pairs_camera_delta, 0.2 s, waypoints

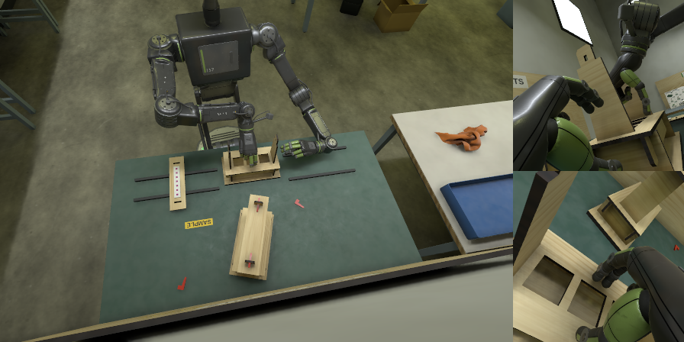R -24 -64 1094, -5 46 89, 17 88 -45, 59, tips 15 10 124, 24 84 126, 6 84 125, -10 40 64, -22 40 58. L 135 -93 1117, -91 31 27, 32 14 94, 69, tips 15 -5 124, 24 -89 125, 6 -89 125, -10 -40 66, -22 -40 58. Base. Camera 1050, 4 -45 -89

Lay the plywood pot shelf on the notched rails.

R: position x=+1 y=+6 z=+5 rotation rx=-0.1 ry=+0.0 rz=+0.0 grip=-1 thumb thumb_x=+0 thumb_y=+1 thumb_z=+0 index index_x=+0 index_y=+0 index_z=+0 middle middle_x=+0 middle_y=+1 middle_z=+0 ring ring_x=+0 ring_y=+0 ring_z=+2 little little_x=+0 little_y=+0 little_z=+0 | L: position x=-4 y=-5 z=-7 rotation rx=+9.0 ry=-3.0 rz=-2.0 grip=+1 thumb thumb_x=+0 thumb_y=+0 thumb_z=+0 index index_x=+0 index_y=+0 index_z=+0 middle middle_x=+0 middle_y=+0 middle_z=+0 ring ring_x=+0 ring_y=+0 ring_z=-1 little little_x=+0 little_y=+0 little_z=+1 | base forward=+0 left=+0 turn_left=+0.0
